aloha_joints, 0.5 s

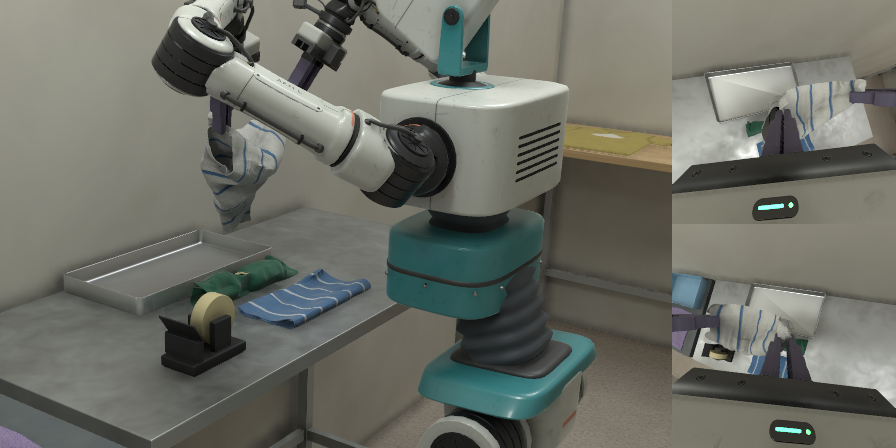R joints 100 40 -63 104 -84 91 63, 487 -91 1142, 34 38 -86, 14 -93 -35, 11. L joints 128 42 -100 104 -66 70 58, 487 88 1141, 34 -37 -86, -14 -93 35, 3. Torso joints 335. Base. Camera -582 1361 1446, 52 -81 -28, -83 -55 3
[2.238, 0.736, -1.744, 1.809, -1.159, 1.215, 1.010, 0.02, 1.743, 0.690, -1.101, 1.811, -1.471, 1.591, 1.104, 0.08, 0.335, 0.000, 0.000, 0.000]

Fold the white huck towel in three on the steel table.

[2.372, 0.735, -1.689, 1.792, -1.166, 1.262, 1.015, 0.00, 1.876, 0.679, -1.038, 1.799, -1.480, 1.645, 1.101, 0.04, 0.334, 0.000, 0.000, 0.000]
